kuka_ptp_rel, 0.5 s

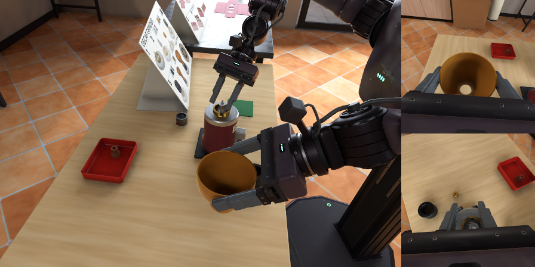R joints 110 57 -105 119 -46 -3 -80, 537 -98 196, 48 47 -74, 77 -63 11, 37. L joints 121 70 -109 117 -46 -14 -62, 604 228 284, 79 -24 -56, -29 -96 0, 94. Torso joints 662. Base. Camera 693 513 641, -12 -74 -67, -99 15 2

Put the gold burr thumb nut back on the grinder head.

R: PTP_REL {A1 -1.89, A2 -39.48, A3 -6.73, A4 -34.52, A5 -15.07, A6 16.67, A7 -18.81}
L: PTP_REL {A1 0.16, A2 0.17, A3 0.08, A4 0.34, A5 -0.20, A6 -0.10, A7 0.15}
L: GRIP(88.3)
